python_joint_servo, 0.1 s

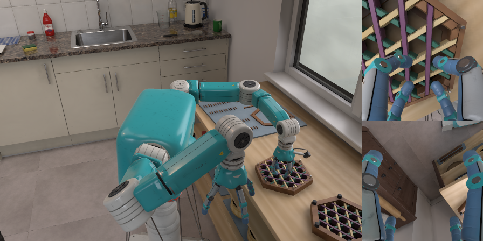R joints 169 108 -129 110 120 -115 -1, 303 -446 345, 0 0 -100, 83 56 0, 126, tips 0 -73 123, 72 0 123, 0 72 123, -72 0 123. L joints 94 28 -79 75 -87 83 5, 523 48 65, 2 -1 -100, 49 -87 2, 41, tips 0 28 123, 27 0 123, 0 -27 123, -27 0 123. Torso joints 317. Base. Camera 293 -1094 974, -14 85 -51, 99 15 -3
right.servo_j([2.950, 1.886, -2.248, 1.925, 2.096, -2.007, -0.014])
right.gripper.move(0.126)
right.move_thumb(0.000, -0.073, 0.123)
right.move_index(0.072, 0.000, 0.123)
right.move_middle(0.000, 0.072, 0.123)
right.move_ring(-0.072, 0.000, 0.123)
left.servo_j([1.633, 0.489, -1.387, 1.306, -1.524, 1.452, 0.083])
left.gripper.move(0.041)
left.move_thumb(0.000, 0.028, 0.123)
left.move_index(0.027, 0.000, 0.123)
left.move_middle(0.000, -0.027, 0.123)
left.move_ring(-0.027, 0.000, 0.123)
torso.move(0.317)
base.move(0.000, 0.000, 0.000)

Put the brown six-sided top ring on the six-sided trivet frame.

right.servo_j([2.951, 1.885, -2.247, 1.925, 2.097, -2.007, -0.013])
left.servo_j([1.614, 0.588, -1.383, 1.383, -1.521, 1.453, 0.076])
left.gripper.move(0.042)
left.move_index(0.028, 0.000, 0.123)
left.move_middle(0.000, -0.028, 0.123)
left.move_ring(-0.028, 0.000, 0.123)
